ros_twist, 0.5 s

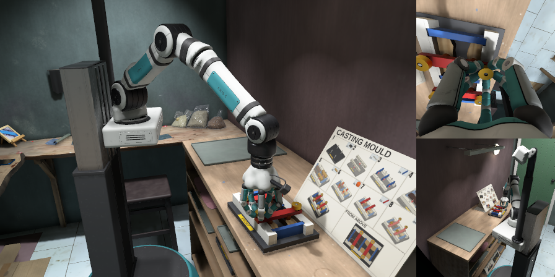R 484 -474 86, 0 0 -100, -87 49 0, 25, tips 0 -20 147, 20 -7 146, 13 16 146, -11 17 146, -19 -6 146. Base. Camera 295 -1234 584, 6 94 -33, 100 -7 -3

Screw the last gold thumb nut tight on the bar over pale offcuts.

twist: {linear: {x: 0.002, y: 0.000, z: -0.001}, angular: {x: 0.01, y: 0.00, z: -0.05}}
gripper: {position: 0.029}
thumb: {thumb_x: 0.000, thumb_y: -0.019, thumb_z: 0.007}
index: {index_x: 0.019, index_y: -0.006, index_z: 0.008}
middle: {middle_x: 0.017, middle_y: 0.018, middle_z: 0.011}
ring: {ring_x: -0.010, ring_y: 0.016, ring_z: 0.008}
little: {little_x: -0.018, little_y: -0.003, little_z: 0.008}
cmd_vel: {linear: {x: 0.000, y: 0.000}, angular: {z: 0.000}}
